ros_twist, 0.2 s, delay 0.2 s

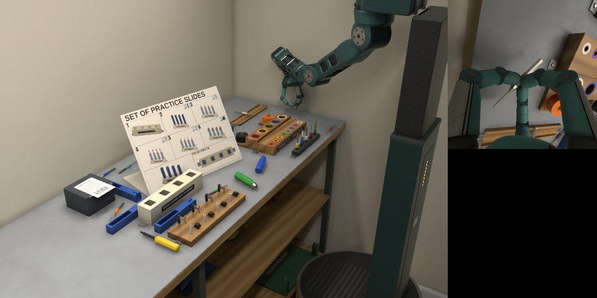R 470 -245 51, -30 24 -92, 18 96 20, 3, tips 0 -12 137, 5 3 134, -11 6 137. Base. Camera -468 1647 922, 51 -72 -46, -82 -57 -2

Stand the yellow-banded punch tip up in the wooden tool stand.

twist: {linear: {x: 0.000, y: 0.000, z: 0.000}, angular: {x: 0.00, y: 0.00, z: 0.00}}
gripper: {position: 0.000}
thumb: {thumb_x: 0.000, thumb_y: 0.000, thumb_z: 0.000}
index: {index_x: 0.000, index_y: 0.000, index_z: 0.000}
middle: {middle_x: 0.000, middle_y: 0.000, middle_z: 0.000}
cmd_vel: {linear: {x: 0.000, y: 0.000}, angular: {z: 0.00}}
